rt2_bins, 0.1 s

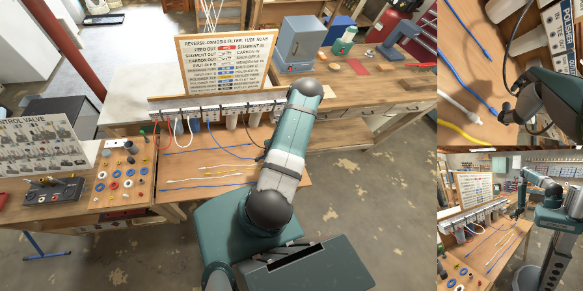R 400 -307 75, -8 -36 -93, 96 -28 3, 18, tips 17 24 107, 17 70 108, 6 44 74. Base. Head -18 58. Camera 5 151 980, 50 -16 -85, -31 -95 0

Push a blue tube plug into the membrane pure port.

0 125 122 125 122 130 131 206 128 128 128 128 128 128 128 128 128 128 128 128 128 128
